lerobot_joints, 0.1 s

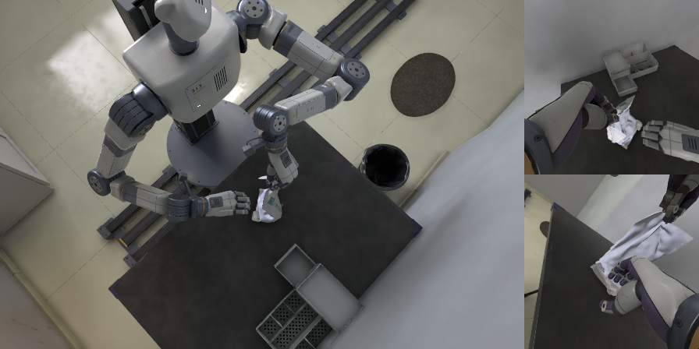R joints -11 35 2 134 -111 64 142, 396 -165 777, 28 27 -92, 44 82 37, 46, tips 15 16 125, 21 77 125, 4 78 125, -13 78 122, -28 80 109. L joints 78 18 -66 121 51 -97 101, 461 -67 963, -2 -41 -91, -100 -4 4, 0, tips 14 -40 125, 16 -53 126, 6 -45 63, -10 -43 56, -22 -42 51. Torso joints 572. Base. Camera 620 -260 2080, -18 17 -97, 69 72 0
{"right_j1.pos": -11.4, "right_j2.pos": 35.1, "right_j3.pos": 2.3, "right_j4.pos": 133.9, "right_j5.pos": -111.4, "right_j6.pos": 63.7, "right_j7.pos": 141.6, "right_grip.pos": 48, "right_thumb_x.pos": 15.0, "right_thumb_y.pos": 16.1, "right_thumb_z.pos": 124.7, "right_index_x.pos": 21.1, "right_index_y.pos": 77.3, "right_index_z.pos": 125.1, "right_middle_x.pos": 3.9, "right_middle_y.pos": 77.7, "right_middle_z.pos": 124.9, "right_ring_x.pos": -12.8, "right_ring_y.pos": 77.7, "right_ring_z.pos": 121.9, "right_little_x.pos": -27.9, "right_little_y.pos": 80.0, "right_little_z.pos": 109.1, "left_j1.pos": 78.3, "left_j2.pos": 18.4, "left_j3.pos": -66.1, "left_j4.pos": 121.2, "left_j5.pos": 51.1, "left_j6.pos": -96.8, "left_j7.pos": 101.0, "left_grip.pos": 0, "left_thumb_x.pos": 14.0, "left_thumb_y.pos": -40.0, "left_thumb_z.pos": 125.5, "left_index_x.pos": 16.3, "left_index_y.pos": -53.1, "left_index_z.pos": 126.1, "left_middle_x.pos": 6.3, "left_middle_y.pos": -45.2, "left_middle_z.pos": 62.5, "left_ring_x.pos": -10.2, "left_ring_y.pos": -42.8, "left_ring_z.pos": 55.6, "left_little_x.pos": -21.8, "left_little_y.pos": -41.6, "left_little_z.pos": 51.1, "t1.pos": 572.3, "forward.pos": 0.0, "left.pos": 0.0, "turn_left.pos": 0.0}

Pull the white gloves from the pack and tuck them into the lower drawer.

{"right_j1.pos": -9.5, "right_j2.pos": 35.3, "right_j3.pos": 0.9, "right_j4.pos": 133.8, "right_j5.pos": -113.2, "right_j6.pos": 65.1, "right_j7.pos": 144.1, "right_grip.pos": 59, "right_thumb_x.pos": 15.0, "right_thumb_y.pos": 7.1, "right_thumb_z.pos": 123.7, "right_index_x.pos": 21.2, "right_index_y.pos": 87.3, "right_index_z.pos": 125.1, "right_middle_x.pos": 3.9, "right_middle_y.pos": 86.7, "right_middle_z.pos": 124.9, "right_ring_x.pos": -12.8, "right_ring_y.pos": 87.7, "right_ring_z.pos": 121.9, "right_little_x.pos": -27.9, "right_little_y.pos": 89.0, "right_little_z.pos": 109.1, "left_j1.pos": 78.2, "left_j2.pos": 19.3, "left_j3.pos": -65.7, "left_j4.pos": 121.4, "left_j5.pos": 51.5, "left_j6.pos": -96.5, "left_j7.pos": 100.4, "left_grip.pos": 0, "left_thumb_x.pos": 16.6, "left_thumb_y.pos": -61.7, "left_thumb_z.pos": 117.5, "left_index_x.pos": 20.6, "left_index_y.pos": -31.5, "left_index_z.pos": 116.6, "left_middle_x.pos": 6.3, "left_middle_y.pos": -45.0, "left_middle_z.pos": 63.1, "left_ring_x.pos": -10.4, "left_ring_y.pos": -43.0, "left_ring_z.pos": 55.2, "left_little_x.pos": -21.1, "left_little_y.pos": -40.8, "left_little_z.pos": 51.9, "t1.pos": 572.4, "forward.pos": 0.1, "left.pos": -0.1, "turn_left.pos": 0.0}
